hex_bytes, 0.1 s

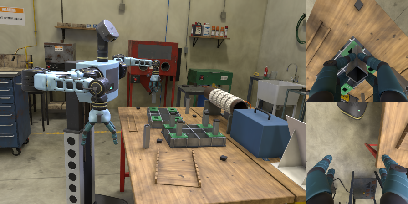R -194 405 899, 0 100 0, 98 0 19, 112, tips 19 -64 131, 19 64 131, -19 64 131, -19 -64 131. L 36 409 1948, 0 100 2, 66 -1 75, 1, tips 20 8 129, 19 -9 130, -19 -9 130, -19 9 131. Base. Camera 619, 1 25 97, 100 -6 0

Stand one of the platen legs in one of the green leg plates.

8008008008008008000008008008008008008008008008008008008007DF7D185680180C7F6FFF800800800800800800800800800800800800800800800
